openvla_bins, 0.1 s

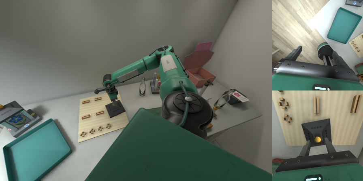R -177 90 786, -1 71 70, -49 -62 62, 50. L -659 259 100, 0 71 70, 55 -59 60, 110. Base. Head -57 44. Camera 719, 0 -71 -70

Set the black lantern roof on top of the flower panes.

128 132 132 128 128 128 117 128 128 128 128 128 128 255 128 128 128 128 128
